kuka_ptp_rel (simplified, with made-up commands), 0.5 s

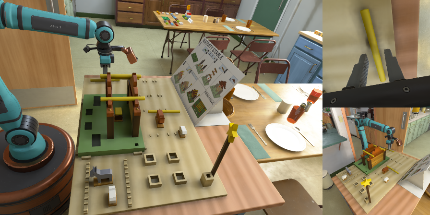R joints -20 -14 113 0 82 2, 480 154 968, 0 0 -100, -31 95 0, 30. Base. Camera 735 -804 1530, 5 80 -60, 99 4 14

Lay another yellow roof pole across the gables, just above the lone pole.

PTP_REL {A1 0.14, A2 0.00, A3 0.02, A4 0.00, A5 -0.02, A6 -0.14}
